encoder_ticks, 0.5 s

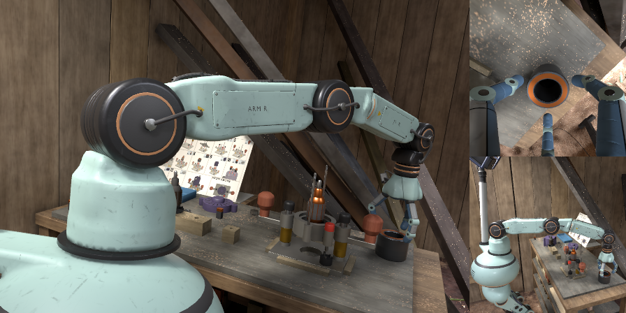R joints 48 73 27 8 74 52, 468 -526 94, 3 1 -100, -20 -98 -2, 88, tips 0 -52 147, 45 26 147, -45 26 147. Torso joints 277. Base. Camera -511 -214 422, 97 13 -18, 15 -98 9
2589,2878,2360,2136,2885,2644,88,0,-52,147,45,26,147,-45,26,147,277,0,0,2048

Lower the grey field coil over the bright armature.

2589,2926,2309,2141,2895,2639,88,0,-52,147,45,26,147,-45,26,147,277,0,0,2048
